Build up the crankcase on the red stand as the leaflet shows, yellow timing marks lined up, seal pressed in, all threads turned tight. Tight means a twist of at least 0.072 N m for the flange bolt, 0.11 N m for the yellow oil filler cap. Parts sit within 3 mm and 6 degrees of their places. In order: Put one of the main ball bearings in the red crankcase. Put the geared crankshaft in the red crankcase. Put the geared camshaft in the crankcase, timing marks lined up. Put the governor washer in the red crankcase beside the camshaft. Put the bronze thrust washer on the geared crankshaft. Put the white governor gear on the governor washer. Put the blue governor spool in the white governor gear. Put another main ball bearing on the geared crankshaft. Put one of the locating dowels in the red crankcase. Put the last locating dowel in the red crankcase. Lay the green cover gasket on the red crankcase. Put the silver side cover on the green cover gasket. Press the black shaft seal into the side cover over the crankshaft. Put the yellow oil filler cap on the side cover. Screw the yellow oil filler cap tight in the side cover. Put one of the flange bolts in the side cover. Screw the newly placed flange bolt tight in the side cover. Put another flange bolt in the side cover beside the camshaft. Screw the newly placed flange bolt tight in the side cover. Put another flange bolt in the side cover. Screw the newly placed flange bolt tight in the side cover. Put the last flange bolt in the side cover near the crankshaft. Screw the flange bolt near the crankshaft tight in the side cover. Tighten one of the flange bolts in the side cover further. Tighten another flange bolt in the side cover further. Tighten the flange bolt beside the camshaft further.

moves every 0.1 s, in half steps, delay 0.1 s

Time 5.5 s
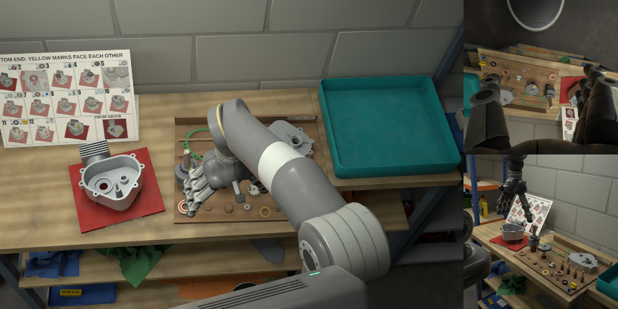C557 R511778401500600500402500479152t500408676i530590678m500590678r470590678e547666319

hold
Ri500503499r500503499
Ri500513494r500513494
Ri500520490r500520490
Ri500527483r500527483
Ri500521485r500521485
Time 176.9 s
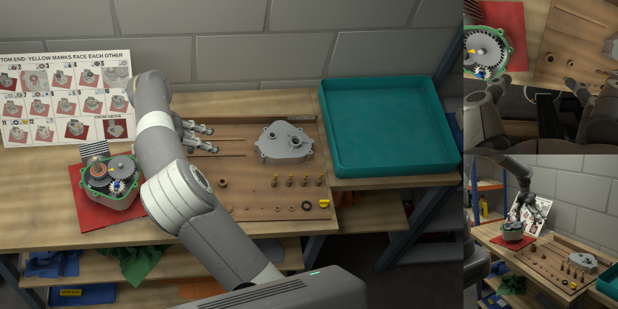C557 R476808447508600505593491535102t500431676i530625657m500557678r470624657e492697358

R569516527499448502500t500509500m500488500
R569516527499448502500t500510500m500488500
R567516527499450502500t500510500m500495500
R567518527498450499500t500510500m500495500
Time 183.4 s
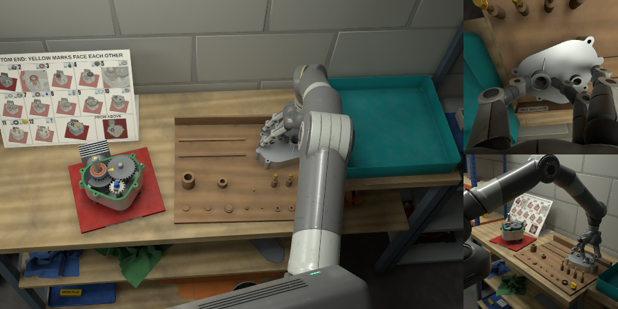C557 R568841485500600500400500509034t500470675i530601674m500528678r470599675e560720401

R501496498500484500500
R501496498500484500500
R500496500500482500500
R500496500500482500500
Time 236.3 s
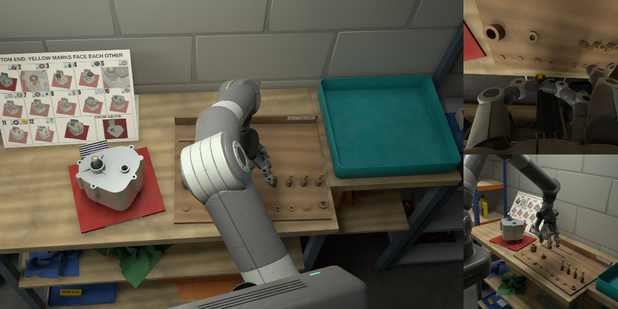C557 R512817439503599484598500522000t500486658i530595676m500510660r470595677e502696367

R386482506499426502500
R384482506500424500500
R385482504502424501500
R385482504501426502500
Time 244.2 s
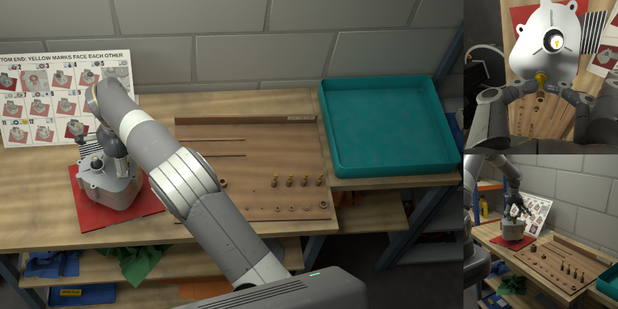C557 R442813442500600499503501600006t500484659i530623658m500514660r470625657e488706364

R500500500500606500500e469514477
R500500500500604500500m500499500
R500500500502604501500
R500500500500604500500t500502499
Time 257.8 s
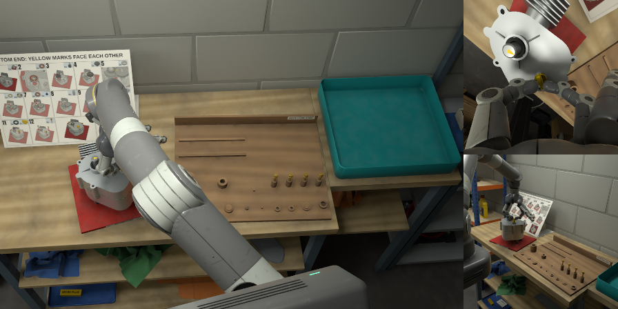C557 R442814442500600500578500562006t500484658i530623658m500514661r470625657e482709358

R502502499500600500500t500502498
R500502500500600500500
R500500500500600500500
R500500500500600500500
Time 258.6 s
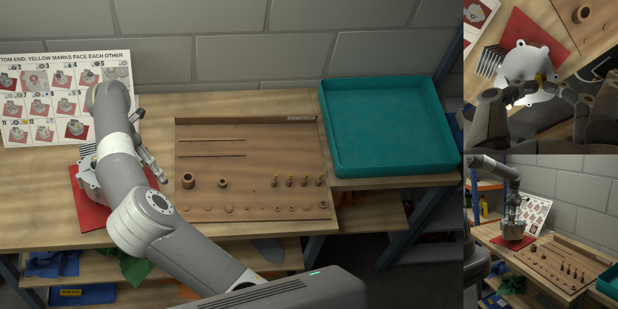C557 R442814441500600500571500430005t500485658i530623658m500513660r470625657e472718351

R504488501500418500500
R502494501500402500500t500499500m500501500
R499498502500398500500t500499501
R500498500500398500500
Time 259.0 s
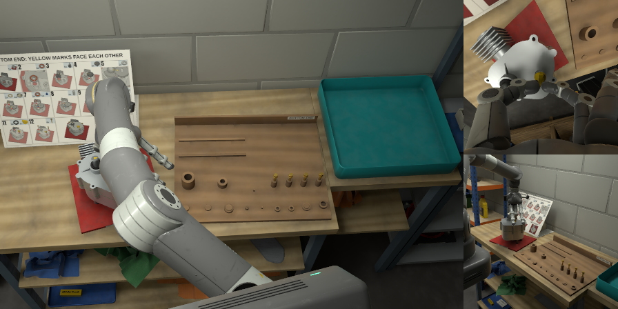C557 R442812442500600500599500485003t500486657i530623658m500512660r470625657e478712355

R502498501500398500500
R500500500500398500500
R500500500500398500500
R500500500500398500500
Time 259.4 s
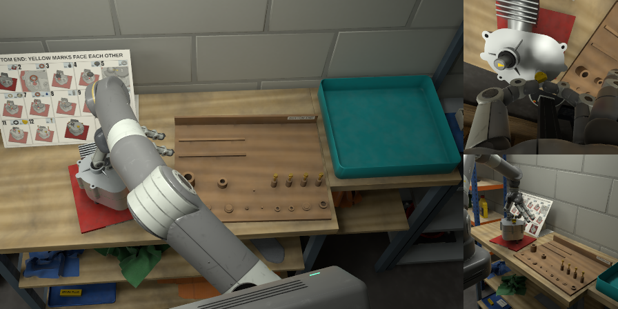C557 R442812442500600500580500561005t500485658i530623658m500513660r470625657e484707359

R500498500500398500500
R500500500500398500500e519490515
R500500500500400500500
R500500500500400500500
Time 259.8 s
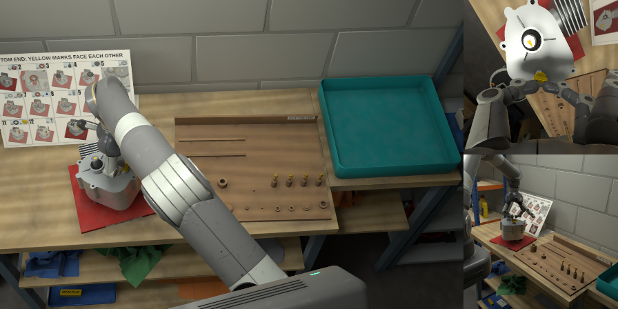C557 R442812442500600500512500599005t500485658i530623658m500513660r470625657e489705363

R500498500500398500500
R500498500500398500500
R500500500500398500500
R500500500500406500500
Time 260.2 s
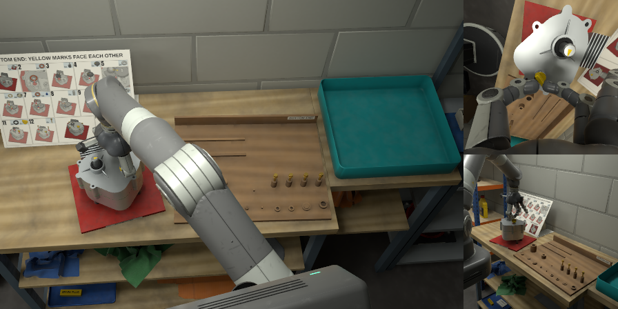C557 R442812442500600501438499578005t500485658i530623658m500513660r470625657e495703368

R500500500500442500500
hold
hold
hold
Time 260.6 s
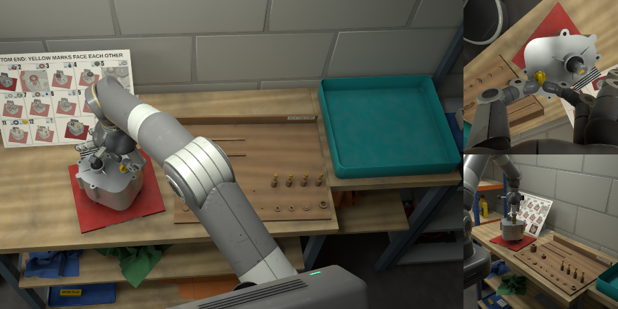C557 R441812442499600500414499551005t500485658i530623658m500513660r470625657e496703369

hold
R502508499499494498500
R501516498
R500514500500534500500
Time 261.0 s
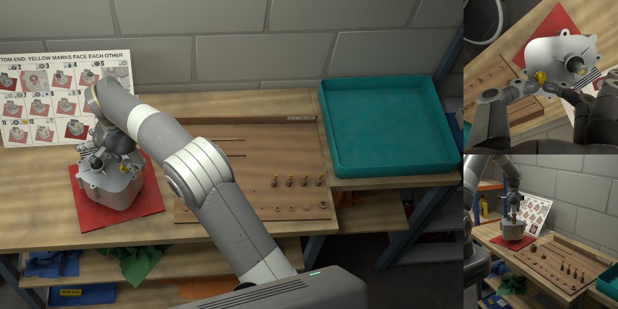C557 R442813441501600500413501549005t500485658i530623658m500513660r470625657e496704370

R501504502500580500500
R500498500500598500500
R498500499502600501500
R501500498502600501500m500499500e471506476
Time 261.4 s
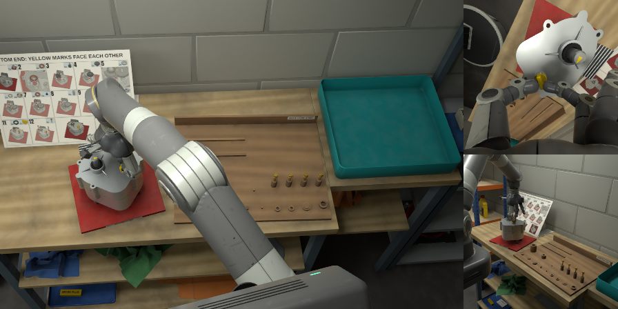C557 R442814442500600500455501589006t500484658i530623658m500514660r470625657e492705367

R501500498500600500500t500501499
R500500500500600500500
R500500500500600500500
R502500501500602500500
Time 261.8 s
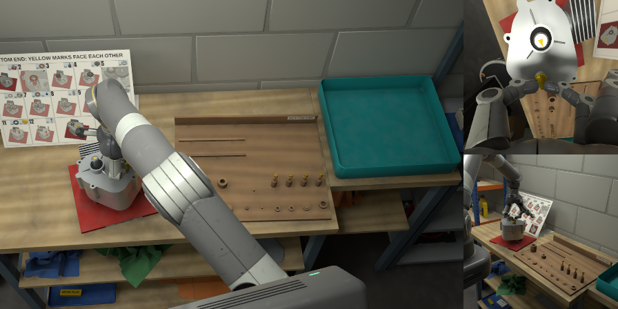C557 R442814442500600500531500595007t500484658i530623658m500514660r470625657e486707362

R502500501500600500500m500498499
R502500499501600498500t500502499
R501500498501600498500
R501500498502600501500m500498499e469518475
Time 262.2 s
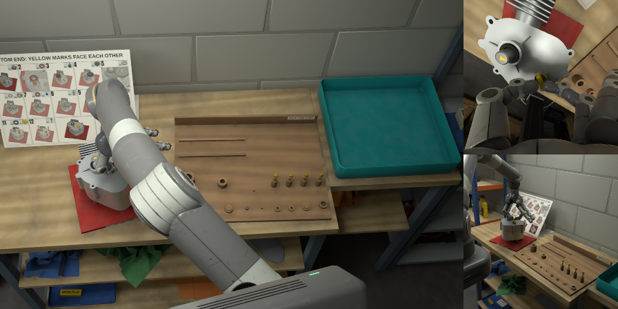C557 R442814442501600499589500545006t500484658i530623658m500514660r470625657e480710358

R500500500502600501500
R500500500500600500500m500497499
R500500500500600500500
R500500500501600498500
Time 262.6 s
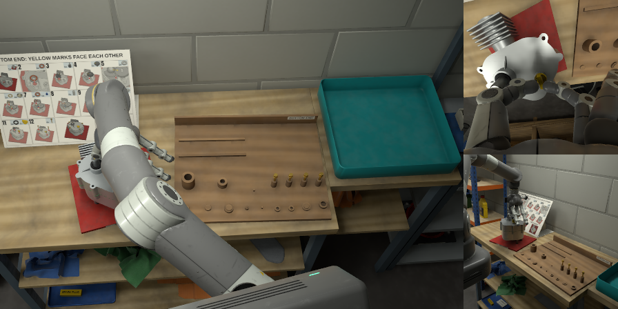C557 R442814441500600500595500469006t500484658i530623658m500514660r470625657e474715353

R501500498501588498500
R500492500500526500500
R502486501500458500500t500503498
R504488501500418500500t500501499
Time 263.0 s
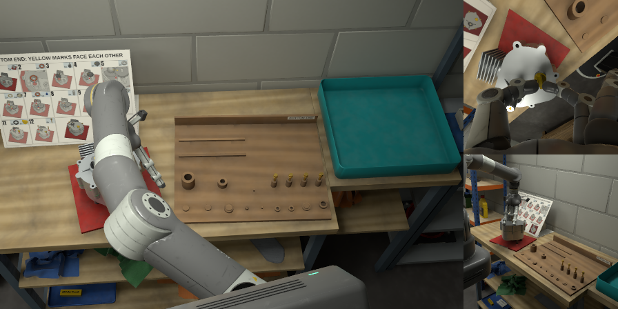C557 R442813441500600500577500436004t500485658i530623658m500512660r470625657e473716352

R500496500500402500500m500501500
R499498502500398500500t500499501
R500498500498396499500
R502498501498398499500e522484516
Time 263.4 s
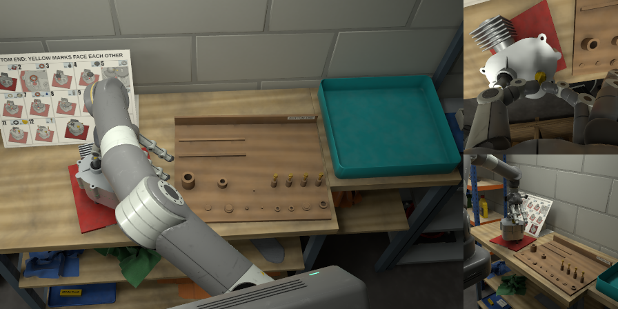C557 R442812442501600500600499505003t500486657i530623658m500512660r470625657e479710356

R500500500499400502500
R498500499499398502500
R500498500500398500500
R502498501500398500500
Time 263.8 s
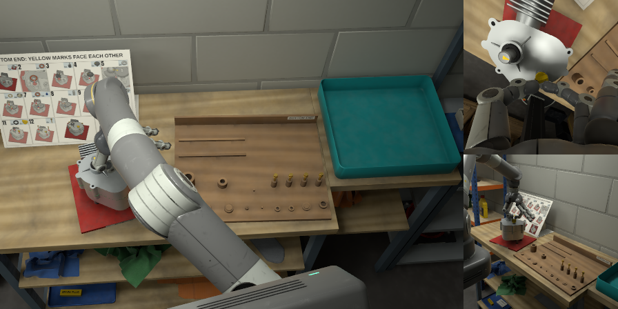C557 R442812442500600500566500575004t500485658i530623658m500513660r470625657e484707360

R500500500498398499500
R500500500498398499500
R500498500500400500500
R500498500499400502500
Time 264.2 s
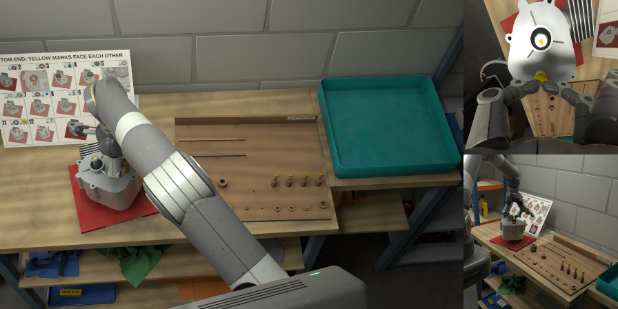C557 R442812442501600500493500600004t500485658i530623658m500513660r470625657e490704365

R500500500498398499500
R500500500500398500500
R500500500500406500500e517496513
R501498498500442500500
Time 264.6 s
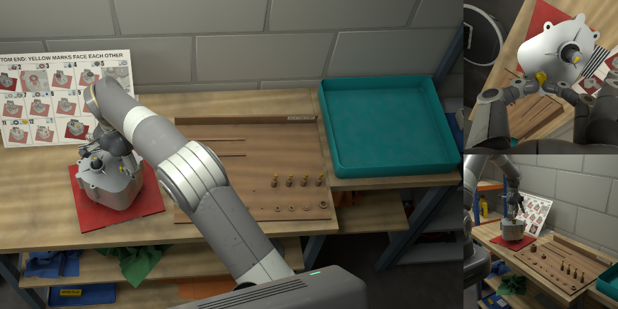C557 R442812442500600500424500565004t500485658i530623658m500513660r470625657e495703369

hold
hold
hold
hold
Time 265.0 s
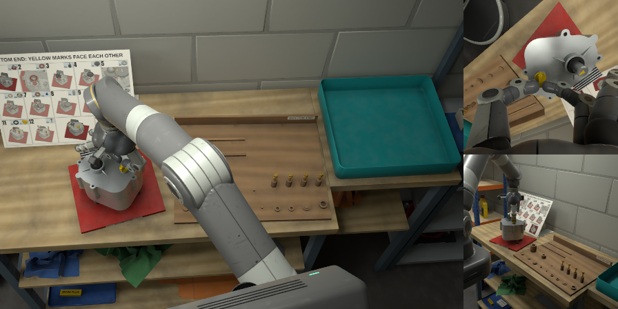C557 R442812442500600500414500552004t500485658i530623658m500513660r470625657e496703369

R500510500498496499500
R500518500498500501500
R499514502499534502500
R501502502500570500500
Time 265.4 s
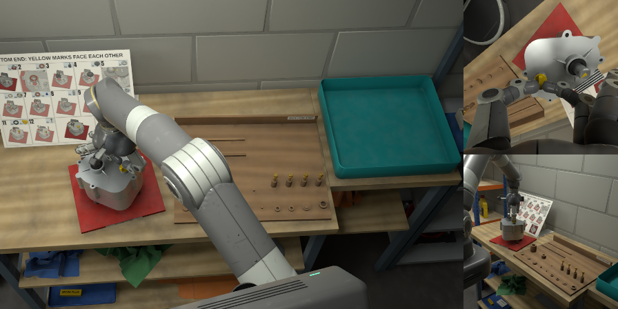C557 R441815442500600499416501555004t500485658i530623658m500513660r470625657e495704370

R500498500500584500500
R500500500500586500500
R500500500501588498500
R500500500501588498500
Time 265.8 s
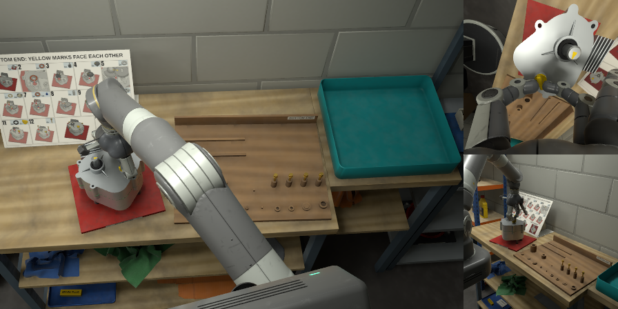C557 R442814442500600499466501594006t500484659i530623658m500514660r470625657e491705366

R500500500500586500500
R500502500500580500500t500502498e476508481
R500502500500550500500t500503498m500496499
Rt500504497m500495498
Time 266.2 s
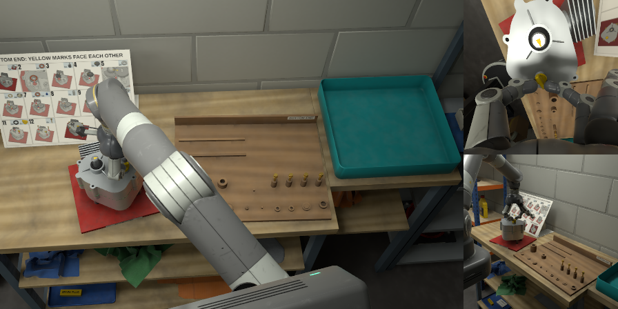C557 R442814442500600499527501596011t500482659i530623658m500516661r470625657e486707363

R499502502500502500500i500501499m500495497
Rt500506497i500499501m500493496r500497502
Rt500508496i500495504m500489494r500494505
Rt500512494i500493505m500483491r500493506
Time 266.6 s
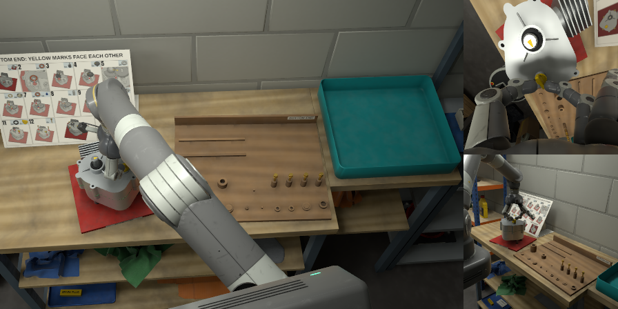C557 R442814442500600499529501596011t500482659i530621660m500516661r470621660e486707363

Rt500514492i500492506m500480488r500492506
Ri500492506m500479488r500492506
Ri500492505r500492506
Ri500492505r500492505
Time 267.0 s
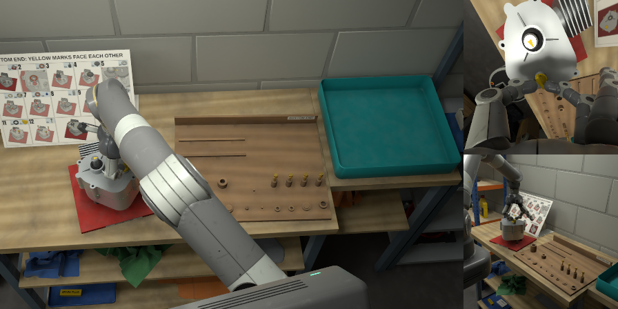C557 R442814442500600499529501596011t500482659i530610668m500516661r470612667e486707363

Ri500492505r500492505
Ri500492505r500492504
Ri500492504r500492504
R500502500500498500500t500511494i500497502m500484491r500496502
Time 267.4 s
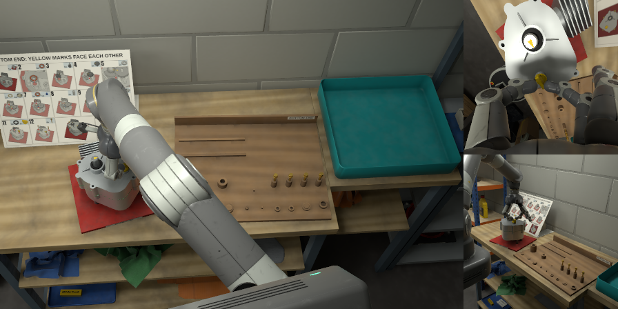C557 R442814442500600499529501596011t500482659i530600674m500516661r470602673e486707363

R500502500500474500500t500504498i500502499m500494497r500502499
R499500502500450500500t500499500i500505497m500501500r500505498
R499498502500436500500t500497500m500503500
R500494500502434501500t500496501r500502499
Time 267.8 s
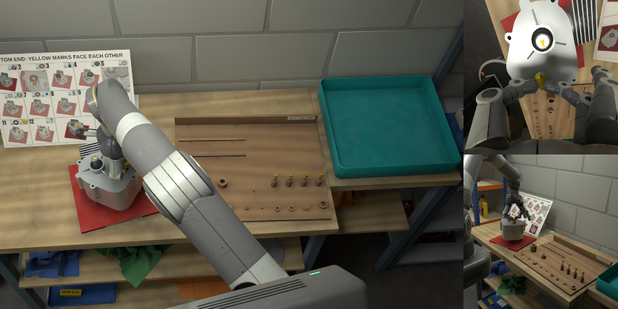C557 R442814442500600499496501600010t500482659i530603672m500516661r470605672e489706365

R500488500502454501500t500498500i500511493m500502500r500510493
R502482501500478500500i500514490r500513491
R500480500498492499500t500500499i500515490r500514490
R500482500i500511492m500499499r500510492
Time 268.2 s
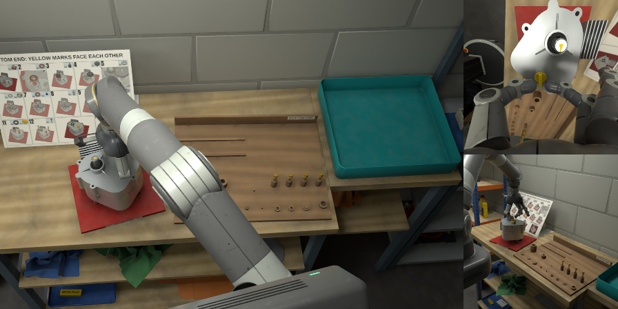C557 R442811442500600500473500596014t500481659i530617663m500518661r470618663e491704365

R500490500500500500500i500507495r500506495
Ri500503497r500503497
Rr500504496
Ri500503497
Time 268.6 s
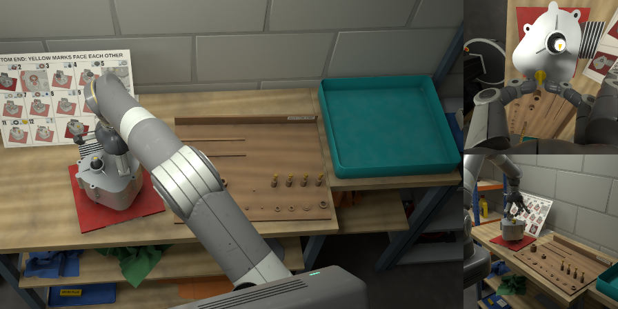C557 R442810442500600500473500596013t500481658i530621660m500517660r470622660e491704365

Ri500503497r500504496
Rr500503497
hold
Ri500503497
R504498499m500501500r500503497
R522494502500498500500i500503497
R545494504500496500500i500503497
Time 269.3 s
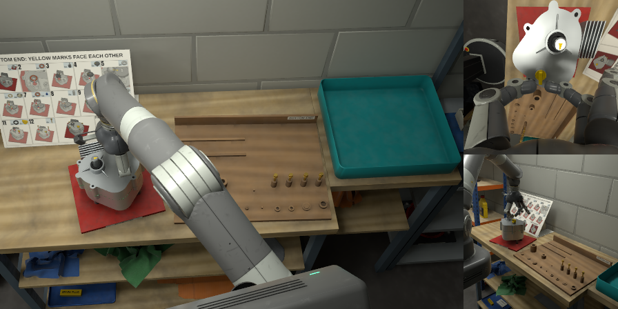C557 R443809442500600500472500596014t500481658i530619662m500517660r470620661e492702365

R571502507500496500500i500503497r500503497
R589514508500494500500i500503497
R606524508500492500500i500503497r500503497
R617528511500490500500r500506494
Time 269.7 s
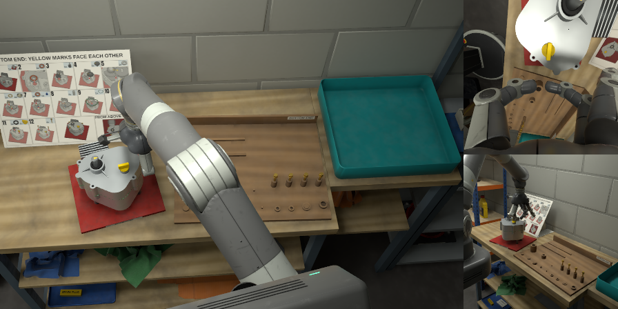C557 R462812444500600500468500595014t500481658i530616664m500518660r470618663e501696366

R622528510500490500500i500505496e545480510
R622530510500492500500
R622530510501492498500i500506495
R621530512501492498500i500505496
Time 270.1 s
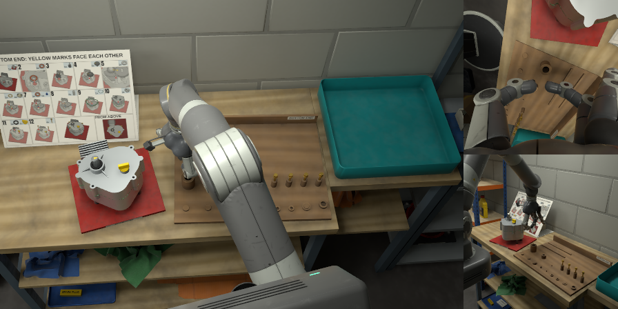C557 R489819446500600500461500592014t500481658i530620661m500518660r470619662e511692369

R621528512500490500500i500504496
R622530510498490499500
R622530510498492499500
R620530510500492500500
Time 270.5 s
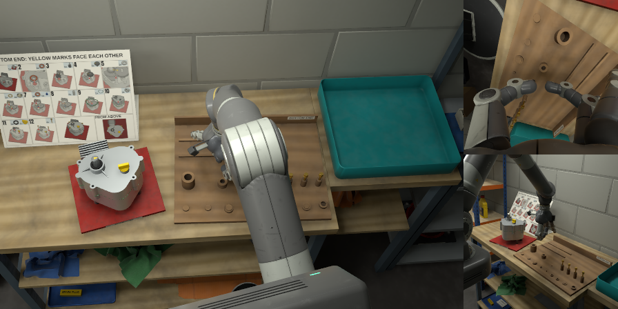C557 R516826449499600499454500589014t500481658i530624657m500518660r470619662e523692375

R620530510501492498500
R616530509501492498500
R601528509502492501500e543512524
R583526508502494501500
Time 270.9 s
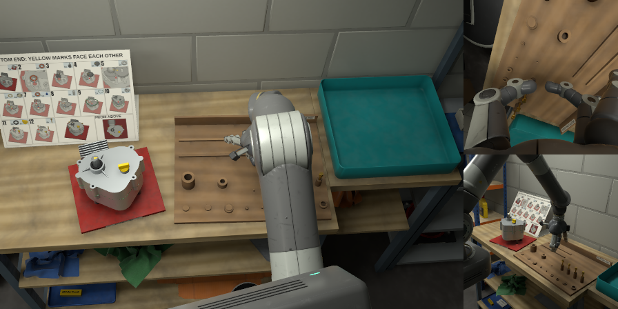C557 R541832451499600500448500586014t500481658i530624657m500518660r470619662e535694381

R557526505501496498500
R534524503
R516514502
hold
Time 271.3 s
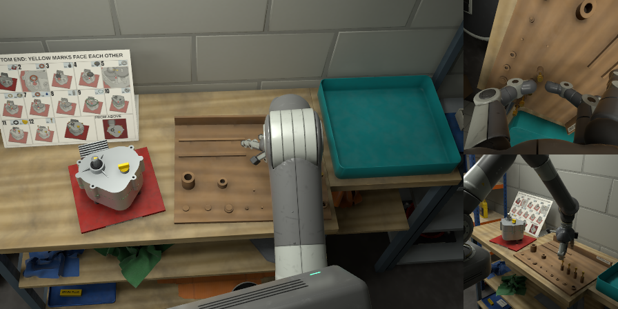C557 R550837452500600500447500585014t500481658i530624657m500518660r470619662e539697385

hold
hold
hold
hold
hold
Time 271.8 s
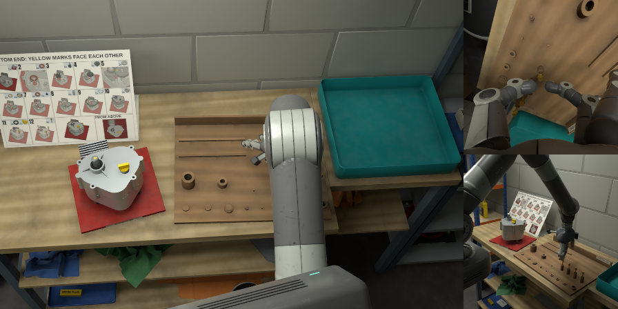C557 R550837452500600500447500585014t500481658i530624657m500518660r470619662e538697384

R500512500
R498522499
R498524501
R499520502
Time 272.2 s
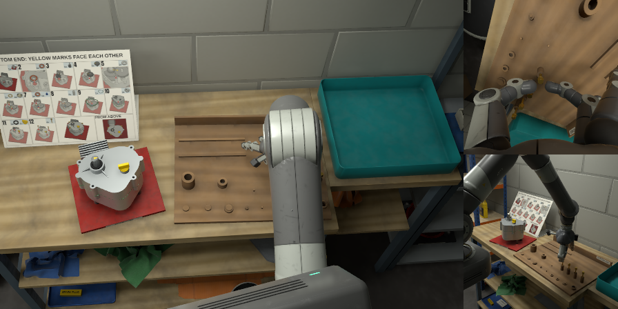C557 R550841452500600500447500585014t500481658i530624657m500518660r470619662e538699386

R500512500
hold
hold
Rt500504500m500496500
Rt500505500m500495500
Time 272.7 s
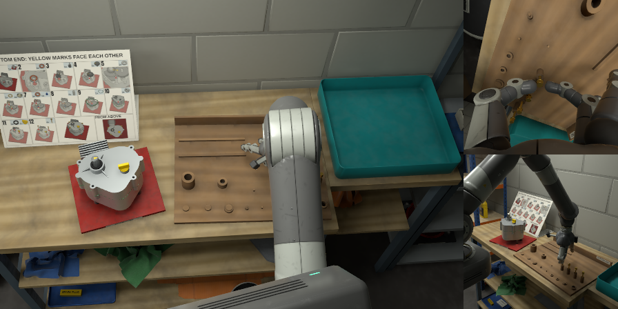C557 R550842452500600500447500585014t500481658i530624657m500518660r470619662e539700387

Rm500495500
Rt500504500m500495500
Rt500504500m500495500
Rt500500499i500500501m500498499
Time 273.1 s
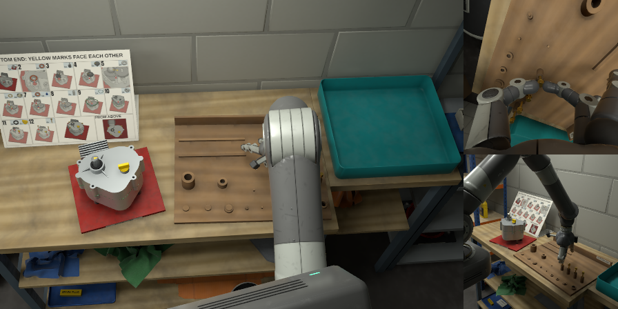C557 R550842452500600500447500585004t500485658i530624657m500513661r470619662e539700387

Rt500501498i500495504m500496497r500503497
Ri500493506r500501500
Rt500504498i500494505m500495497r500499501
Ri500497502m500494497r500497502
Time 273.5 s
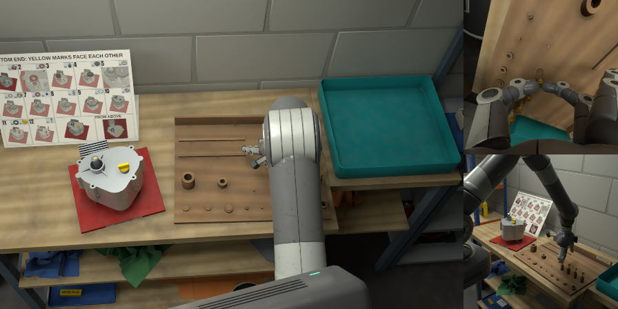C557 R550842452500600500447500585004t500485658i530616664m500512660r470618663e539700387

Rt500505498i500498501m500493497r500495504
Rt500505497i500498501r500494505
R500500500i500499500m500492496r500493505
R500494500
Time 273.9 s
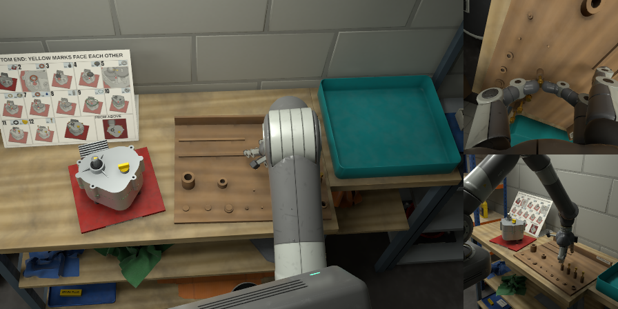C557 R550842452500600500447500585004t500485658i530607671m500512660r470613667e538700387

R500490500i500502498r500496503
R500484500r500496502
R500480500499502502500
R500474500
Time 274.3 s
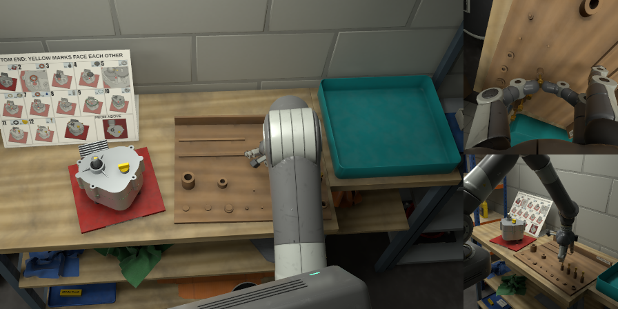C557 R550839452500600500447500585004t500485658i530603674m500512660r470606671e539698385

R502470501500500500500i500505497r500496502
R500468500r500494503
R500472500
R500484500r500495502
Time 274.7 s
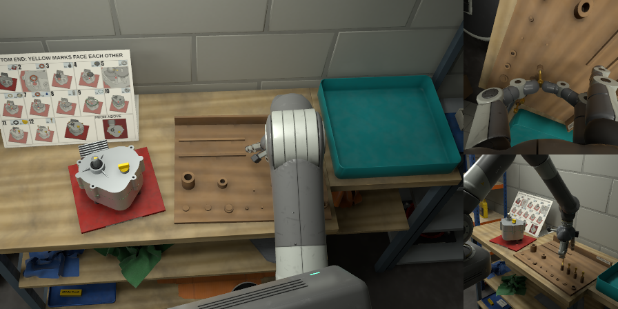C557 R550833452500600500447500585004t500485658i530606672m500512660r470601674e539694382

R500494500r500495502
hold
hold
R500478500
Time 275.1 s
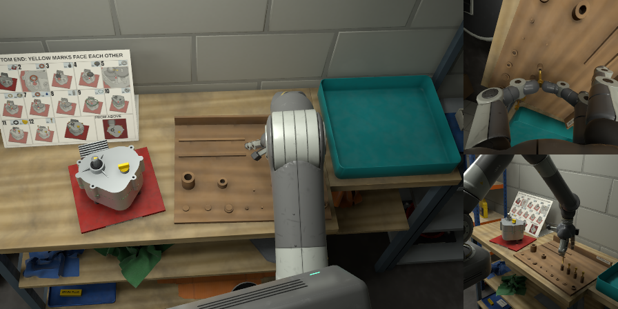C557 R550832452500600500447500585004t500485658i530607671m500512660r470596676e539694382

R500454500
R492432498500496500500
R479420494500490500500
R449420490500478500500
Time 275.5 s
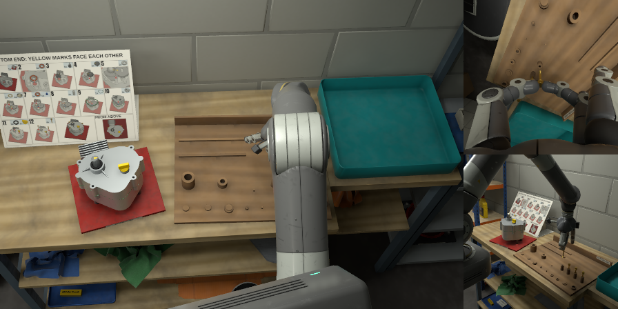C557 R548818452500600501444499583004t500485658i530607671m500512660r470596676e539687374

R419432486498466499500
R397456482498456499500
R385478481500452500500
R382488478500450500500
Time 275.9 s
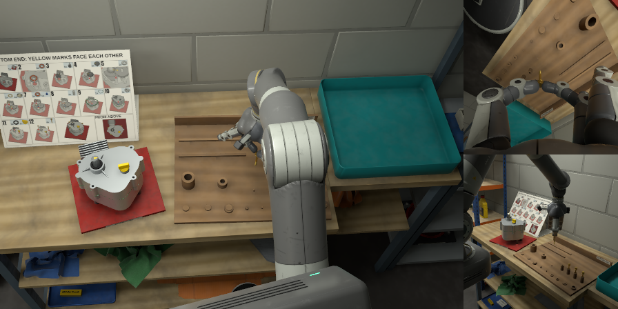C557 R527807448500600501421499562004t500485658i530607671m500512660r470596676e535682366

R382490478498450499500
R382492478498450501500
R381492480499450502500
R384492479499450502500e464508496
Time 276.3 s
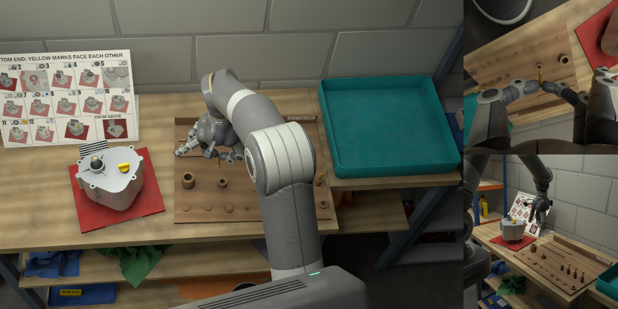C557 R500805443499600500404500527004t500485658i530607671m500512660r470596676e528683365

R384490479499450502500
R382490478500450500500
R384490479500450500500
R384492479499450502500
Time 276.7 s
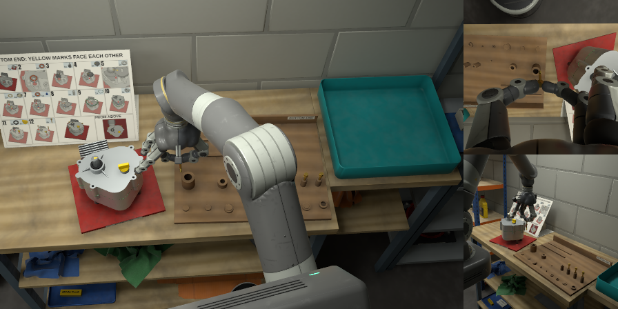C557 R474803438500600499401500488004t500485658i530607671m500512660r470596676e520686365

R384492479499450502500
R381490480499450502500
R381490480499450502500
R385492479499452502500
